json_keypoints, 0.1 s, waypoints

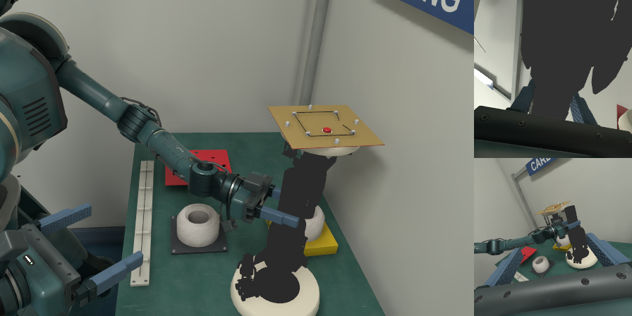R 293 -382 1094, 76 65 -7, 64 -76 -10, 110. L 627 -226 989, 84 -54 -1, 54 84 0, 54. Base. Camera 378 -826 1505, 16 83 -54, 99 -15 7
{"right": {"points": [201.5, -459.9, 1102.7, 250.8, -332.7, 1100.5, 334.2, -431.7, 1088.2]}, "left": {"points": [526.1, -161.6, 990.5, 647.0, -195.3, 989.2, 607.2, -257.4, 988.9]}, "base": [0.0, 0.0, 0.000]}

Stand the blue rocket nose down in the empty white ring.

{"right": {"points": [201.4, -459.8, 1102.8, 250.9, -332.6, 1100.6, 334.2, -431.6, 1088.3]}, "left": {"points": [526.6, -159.8, 990.3, 644.7, -198.5, 989.4, 609.6, -252.2, 989.8]}, "base": [1.3, 29.9, -0.001]}
